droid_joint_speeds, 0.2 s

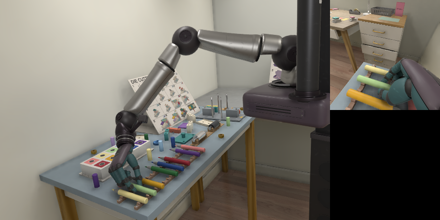R joints -42 77 20 62 40 53 -77, 261 539 21, -52 -11 -84, -29 96 5, 4, tips 15 33 124, 16 60 126, 7 43 73, -10 40 65, -21 39 59. Torso joints 734. Base. Camera -356 853 420, 78 -58 -25, -61 -78 -11

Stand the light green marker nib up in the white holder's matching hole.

[0.00, -0.10, 0.01, 0.10, 0.00, -0.08, -0.03, 1.00, 0.000, 0.000, 0.000, 0.000, 0.000, 0.000, 0.000, 0.000, -0.005, 0.000, 0.000, -0.005, 0.004, 0.003, -0.005, 0.000, 0.000, 0.000, 0.00]
